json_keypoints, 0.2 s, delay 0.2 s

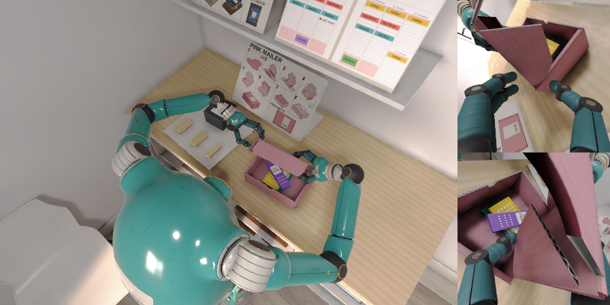R 479 -98 128, -4 82 -57, 52 51 69, 52, tips 0 -35 146, 12 36 147, -12 33 147. L 470 104 125, 3 -82 -57, -56 46 -69, 51, tips 0 34 145, 12 -35 147, -12 -33 147. Base. Camera -91 -382 1190, 35 42 -84, 66 -74 -9
{"right": {"points": [483.7, -196.4, 197.4, 460.8, -116.6, 103.6, 497.9, -80.0, 153.2], "thumb": [0.0, -34.7, 145.5], "index": [11.5, 36.2, 146.7], "middle": [-11.5, 32.5, 146.7]}, "left": {"points": [466.0, 202.6, 193.0, 449.9, 120.2, 100.3, 489.3, 87.7, 149.3], "thumb": [0.0, 34.2, 145.3], "index": [11.5, -34.8, 147.1], "middle": [-11.5, -32.7, 146.6]}, "base": [0.0, 0.0, 0.000]}

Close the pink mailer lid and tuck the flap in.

{"right": {"points": [496.6, -230.5, 226.6, 466.3, -147.8, 139.2, 509.2, -118.6, 174.7], "thumb": [0.0, -32.9, 145.2], "index": [11.5, 21.2, 144.7], "middle": [-11.5, 32.9, 146.8]}, "left": {"points": [467.5, 209.5, 227.0, 447.0, 122.0, 140.0, 504.1, 101.2, 176.2], "thumb": [0.0, 34.4, 145.3], "index": [11.5, -33.1, 146.2], "middle": [-11.5, -33.4, 146.7]}, "base": [0.0, 0.1, 0.000]}
